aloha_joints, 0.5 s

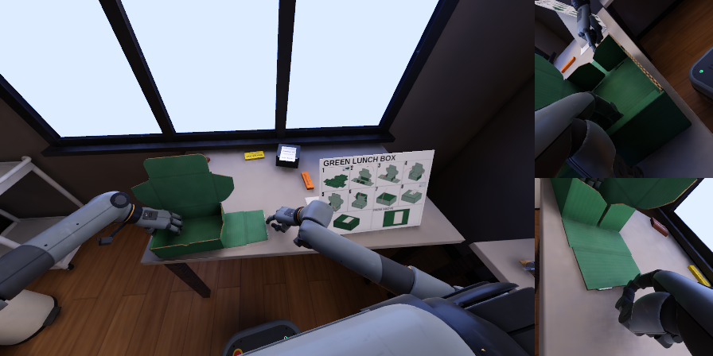R joints -5 45 -34 123 25 -53 12, 442 -161 788, 1 0 -100, 82 57 1, 0, tips 35 77 95, 30 110 120, 6 40 65, -13 38 59. L joints 32 63 -46 92 100 -61 -76, 530 265 801, 11 4 -99, 5 100 4, 47, tips 17 -15 124, 26 -78 124, 6 -79 125, -15 -78 121. Torso joints 672. Base. Head -14 46. Camera 123 -21 1429, 68 -17 -72, -25 -97 0
[0.554, 1.093, -0.795, 1.612, 1.748, -1.066, -1.329, 0.49, 0.017, -0.015, 0.124, 0.026, -0.078, 0.124, 0.006, -0.079, 0.125, -0.015, -0.078, 0.121, -0.091, 0.791, -0.590, 2.153, 0.441, -0.924, 0.209, 0.00, 0.035, 0.077, 0.095, 0.030, 0.110, 0.120, 0.006, 0.040, 0.065, -0.013, 0.038, 0.059, 0.672, 0.000, 0.000, 0.000, -0.251, 0.801]

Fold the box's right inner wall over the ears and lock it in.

[0.553, 1.070, -0.825, 1.594, 1.704, -1.041, -1.320, 0.58, 0.017, -0.015, 0.124, 0.028, -0.097, 0.124, 0.006, -0.078, 0.124, -0.015, -0.078, 0.121, -0.060, 0.756, -0.617, 2.135, 0.414, -0.954, 0.227, 0.00, 0.035, 0.077, 0.094, 0.029, 0.110, 0.121, 0.006, 0.040, 0.064, -0.013, 0.038, 0.059, 0.671, 0.000, 0.000, -0.001, -0.251, 0.801]
